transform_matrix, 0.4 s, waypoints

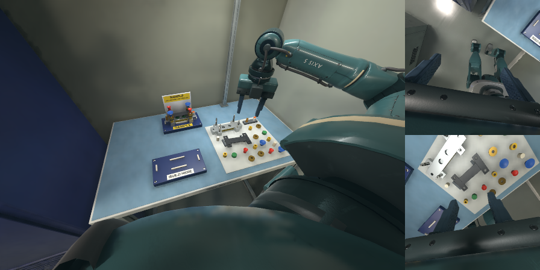R 338 -415 186, 2 0 -100, -77 -64 -2, 54. L 300 217 337, 0 0 -100, 0 -100 0, 110. Base. Head -34 46. Camera 96 -46 477, 58 -40 -71, -57 -82 0
right matrix: 0.641 -0.768 0.020 0.338 -0.768 -0.641 0.002 -0.415 0.011 -0.017 -1.000 0.186; gripper: 0.054
left matrix: 1.000 0.001 0.001 0.300 0.001 -1.000 -0.001 0.217 0.001 0.001 -1.000 0.337; gripper: 0.110
base: 0.000 0.000 0.000
head: -0.601 0.795

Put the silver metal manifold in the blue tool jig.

right matrix: 0.171 -0.985 0.021 0.404 -0.985 -0.171 -0.001 -0.425 0.004 -0.020 -1.000 0.138; gripper: 0.052
head: -0.599 0.794
